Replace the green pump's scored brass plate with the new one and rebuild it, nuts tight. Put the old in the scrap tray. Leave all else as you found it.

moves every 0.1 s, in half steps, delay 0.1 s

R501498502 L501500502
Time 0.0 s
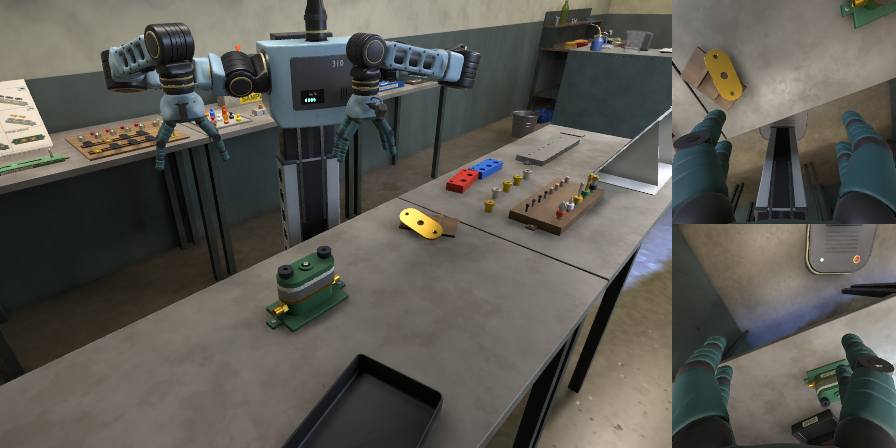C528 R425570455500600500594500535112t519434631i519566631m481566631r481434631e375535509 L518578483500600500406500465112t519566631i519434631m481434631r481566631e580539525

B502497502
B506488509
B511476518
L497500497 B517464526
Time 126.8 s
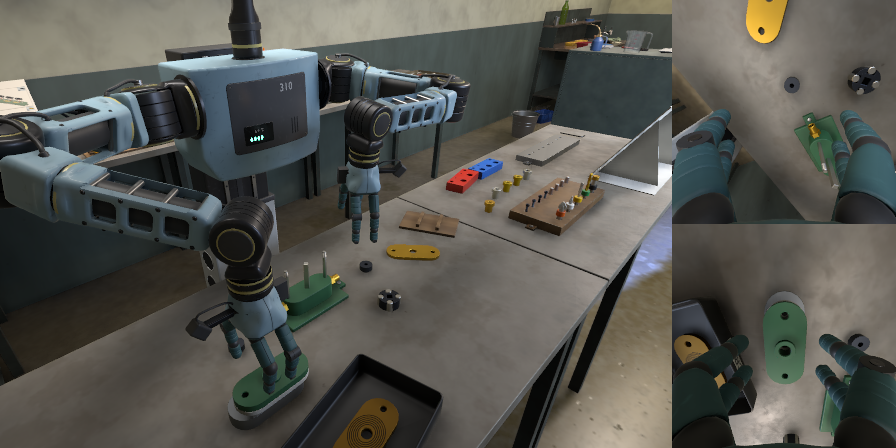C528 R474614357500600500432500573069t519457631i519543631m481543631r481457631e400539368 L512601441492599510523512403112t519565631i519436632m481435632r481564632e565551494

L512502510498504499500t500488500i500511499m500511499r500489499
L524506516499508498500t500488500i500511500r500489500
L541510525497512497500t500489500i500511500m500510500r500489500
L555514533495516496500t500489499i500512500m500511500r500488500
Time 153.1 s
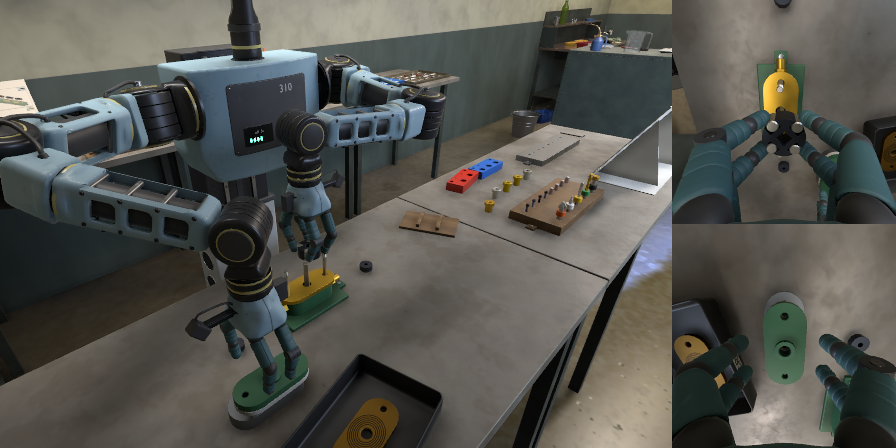C528 R474614357500600500432500573069t519457631i519543631m481543631r481457631e400539368 L487602414501600500569499427027t519522631i519479631m481477631r481522631e545551465

Li501512496m501513496r501488496
Li501512496m501513496r501488496
Li501512496m501513496r501487496
Li501512496m501513496r501487496
Li501512496m501513496r501488496
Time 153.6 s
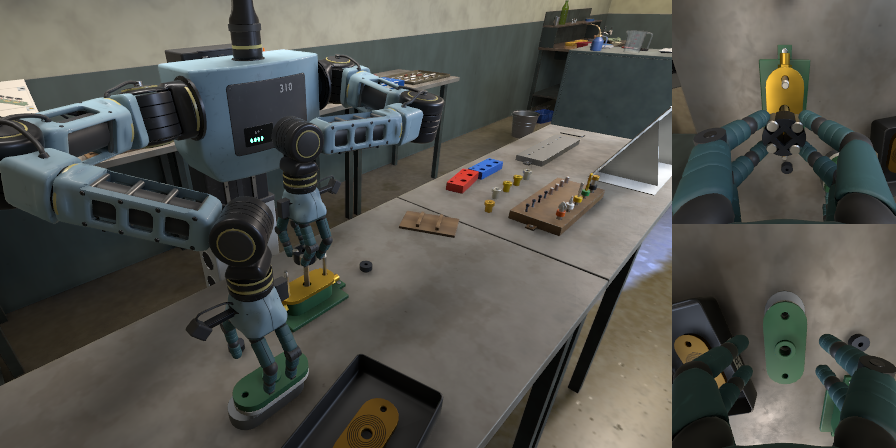C528 R474614357500600500432500573069t519457631i519543631m481543631r481457631e400539368 L486604414500600499568500427027t519522631i519479631m481477631r481522631e544553464

Li501512496m501513496r501488496
Li501512496m501513496r501488496
L501500502500498500500t499493498i501512496m501513496r501488496
L499506502500492500500i501512496m501513496r501488496
L500512500500488500500i501512496m501513496r501488496
L499516502i501511496m501513496r501488496
L499518502i501511496m501513496r501488496
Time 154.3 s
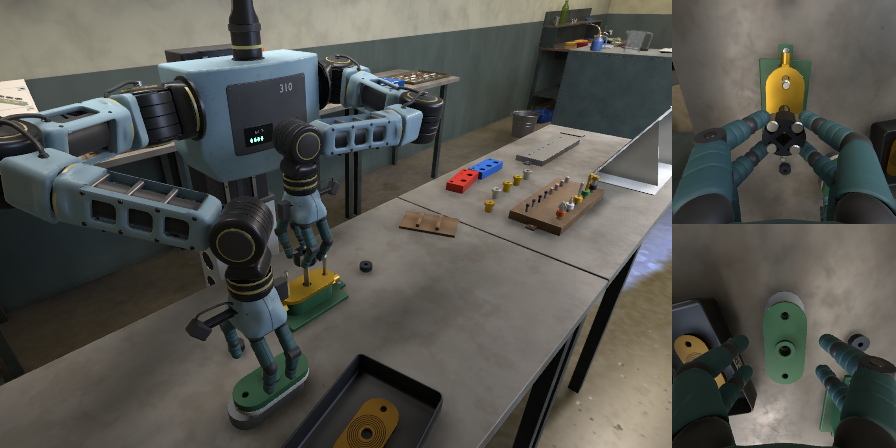C528 R474614357500600500432500573069t519457631i519543631m481543631r481457631e400539368 L486606413500600500572500430027t518522631i519479631m481477631r481522631e544554464

L499522504i501511496m501513496r501488496
L499528502i501511497m501513496r501488497
L499532502i501511497m501513496r501488497
L499536502i501511497m501513496r501488497
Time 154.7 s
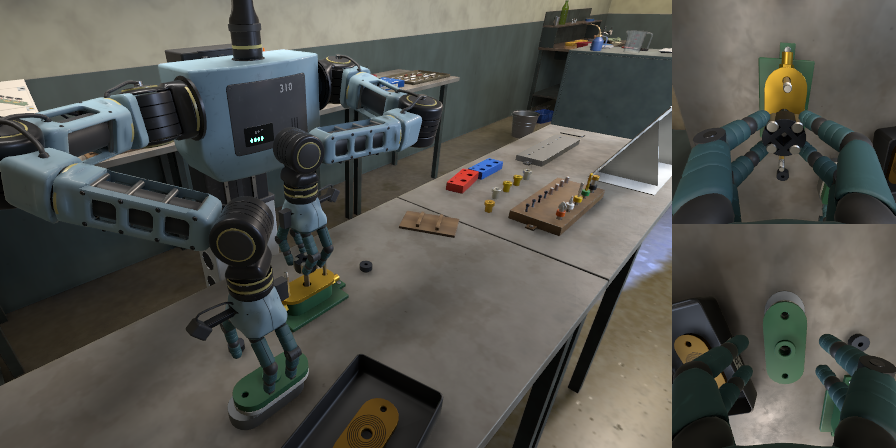C528 R474614357500600500432500573069t519457631i519543631m481543631r481457631e400539368 L486609413500600500572500431027t518522631i519479631m481477631r481522631e543555464

L499538502i501512496m501513496r501488496
L499534502i501511496m501513496r501488496
L499526504i501512496m501513496r501488496
L499518504t500496499i501506498m501507498r501493498
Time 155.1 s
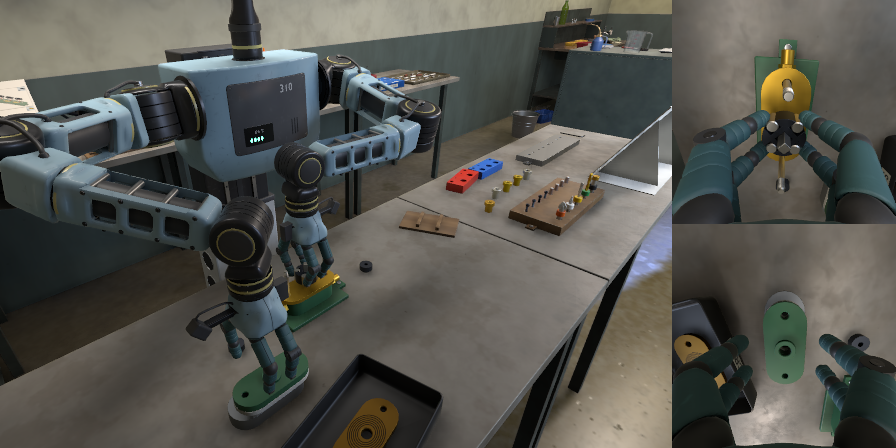C528 R474614357500600500432500573069t519457631i519543631m481543631r481457631e400539368 L486617413500600500572500431027t518522631i519479631m481477631r481522631e543559465

Lt500499500i500501500m500501500r500499500
Lt500502500i500498500m500498500r500502500
Lt500504500i500496500m500496500r500504500
Li500496500
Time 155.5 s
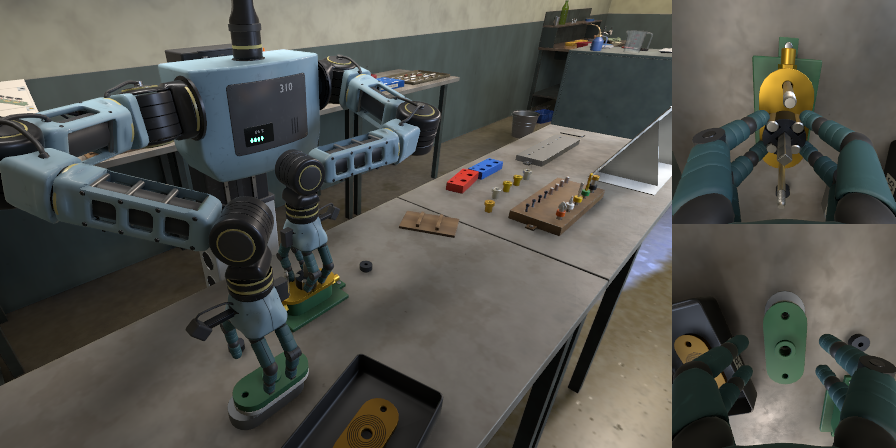C528 R474614357500600500432500573069t519457631i519543631m481543631r481457631e400539368 L486618413500600499572500431031t519524631i519477631m481476631r481524631e543559465

hold
Lt500501500m500499500
Lm500501500
Lm500501500r500501500
Li500499500m500500501
Lm500499500
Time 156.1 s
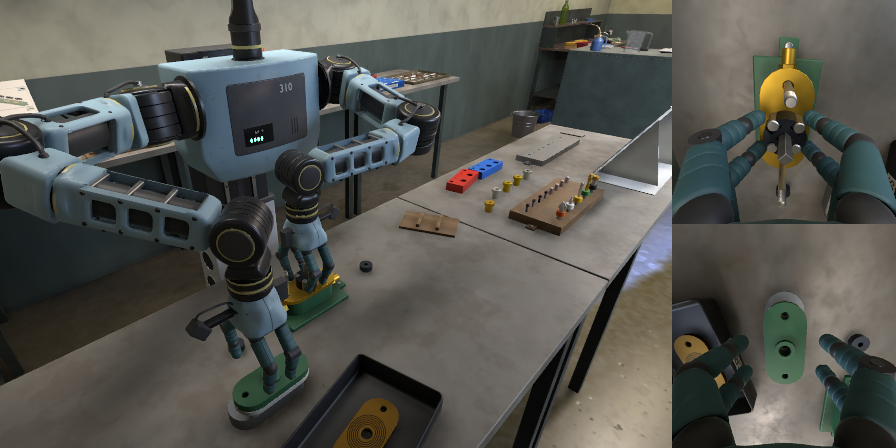C528 R474614357500600500432500573069t519457631i519543631m481543631r481457631e400539368 L486618414500600500572500431038t519527631i519473631m481473631r481527631e543559465

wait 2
R507510511 L501474502
R513524519 L501448502
R513544519 L501420502
R509556511 L503410505
R503554505 L519416520499502502500
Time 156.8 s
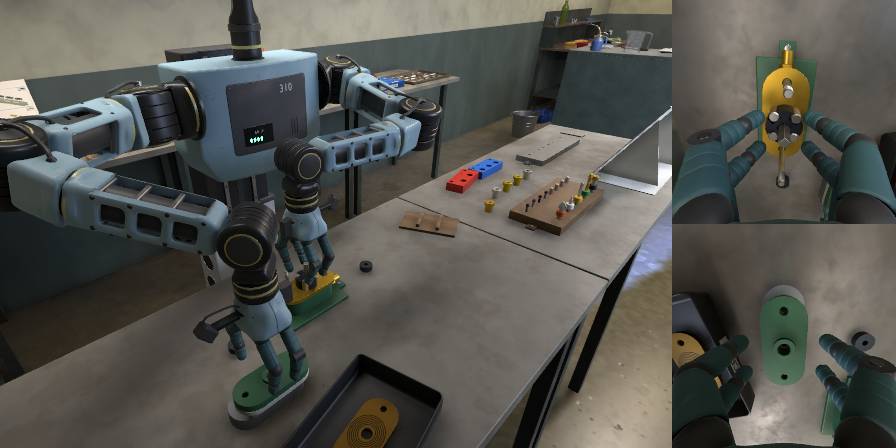C528 R476619359500600500432500573069t519457631i519543631m481543631r481457631e403541367 L486609413500600499572499431038t519527631i519473631m481473631r481527631e544554464

R499542502 L540432539497502503500
R499524502 L570458565496504505500
R501512504t500506500i500495500m500495500r500505500 L591480584494504506500
R501504504 L603502594493506508500
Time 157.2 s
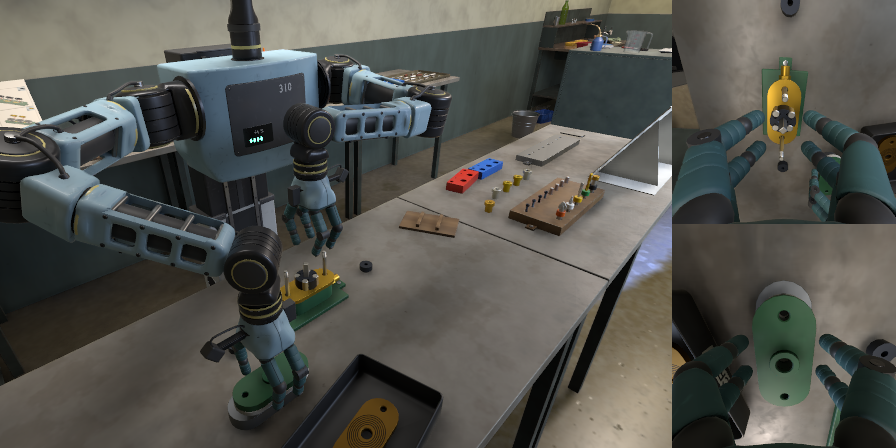C528 R476626359500600500432500573069t519457631i519543631m481543631r481457631e405543367 L493598420498600497571499430038t519527631i519473631m481473631r481527631e555551474

Ri500495500m500495500r500505500 L603520594493506508500
Rt500505500i500495500m500495500r500505500 L586540581496504507500
Rt500505500i500495500m500495500r500505500 L564558563497504503500
Rt500505500i500495500m500495500r500505500 L542572542499502502500
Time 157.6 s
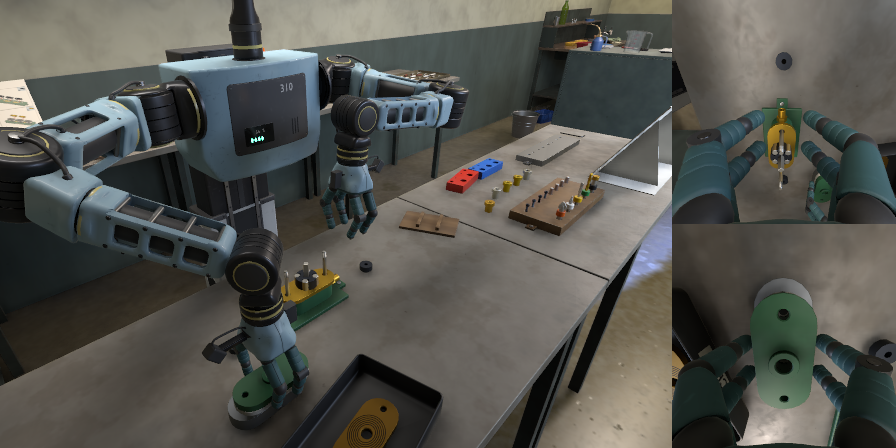C528 R476627359500600500432500573057t519464631i519537631m481537631r481463631e405543367 L510602435493599493569500428038t519527631i519473631m481473631r481527631e566555497

Rt500500501i500499500m500495500r500505500 L525580527
Rt500504499i500493499m500493499r500507499 L514580515
Rt500513498i500480496m500480496r500519496 L506572508
Rt500522495i500468491m500469491r500531491 L501546504
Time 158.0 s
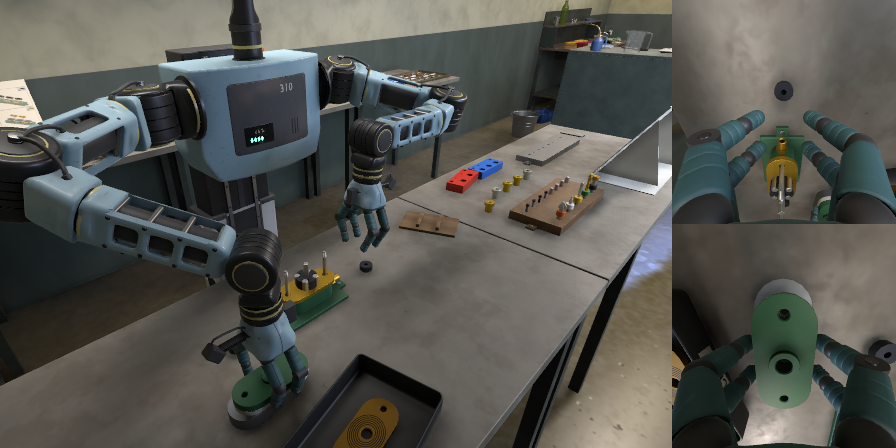C528 R476627359500600500432500573054t519465631i519536631m481535631r481465631e405543367 L514616439492599493569500427038t519527631i519473631m481473631r481527631e566561503

Rt500523495i500466490m500466490r500534490 L499522504
Rr500533490
Ri500466490
hold
